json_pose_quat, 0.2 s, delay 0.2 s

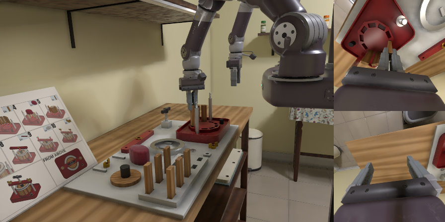R 323 -433 1029, 0 0 -100, 0 100 0, 94. L 429 -45 980, 0 1 -100, 81 59 0, 11. Base. Camera 80 936 1222, 42 -88 -24, -91 -42 -5
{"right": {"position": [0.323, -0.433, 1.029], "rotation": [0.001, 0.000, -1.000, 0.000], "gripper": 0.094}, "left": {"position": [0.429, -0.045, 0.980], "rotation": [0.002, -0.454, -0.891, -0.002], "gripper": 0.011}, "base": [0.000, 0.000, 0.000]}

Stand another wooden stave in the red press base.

{"right": {"rotation": [0.000, 0.000, -1.000, 0.000]}, "left": {"position": [0.429, -0.044, 0.970], "gripper": 0.000}, "base": [0.000, 0.000, -0.001]}
